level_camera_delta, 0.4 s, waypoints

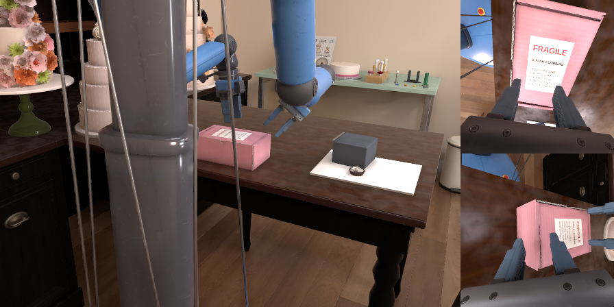R 139 389 1270, -67 73 -7, -73 -65 23, 40. L 12 362 1305, 12 99 -6, 48 0 88, 51. Base. Camera 1313, 0 35 94, 100 -1 0

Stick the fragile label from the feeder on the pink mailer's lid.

R499500499500500500500 L468477499500500500519 B500500500
